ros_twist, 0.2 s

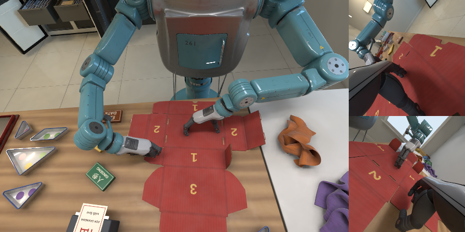R 596 -175 19, -1 9 -100, -2 100 9, 26, tips 16 18 107, 16 75 108, 6 44 75. L 485 20 14, 19 0 -98, -9 100 -2, 96, tips 15 13 123, 21 -106 124, 4 -105 125. Base. Camera 808 -10 633, -52 -11 -84, -10 99 -7

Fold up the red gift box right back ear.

right_twist: {linear: {x: 0.001, y: -0.004, z: -0.009}, angular: {x: 0.00, y: 0.00, z: 0.00}}
right_gripper: {position: 0.025}
right_thumb: {thumb_x: 0.000, thumb_y: 0.000, thumb_z: 0.000}
right_index: {index_x: 0.000, index_y: 0.000, index_z: 0.000}
right_middle: {middle_x: 0.000, middle_y: 0.000, middle_z: 0.000}
left_twist: {linear: {x: 0.000, y: 0.000, z: 0.000}, angular: {x: 0.00, y: 0.00, z: 0.00}}
left_gripper: {position: 0.096}
left_thumb: {thumb_x: 0.000, thumb_y: 0.000, thumb_z: 0.000}
left_index: {index_x: 0.000, index_y: 0.000, index_z: 0.000}
left_middle: {middle_x: 0.000, middle_y: -0.005, middle_z: 0.000}
cmd_vel: {linear: {x: 0.000, y: 0.000}, angular: {z: 0.00}}
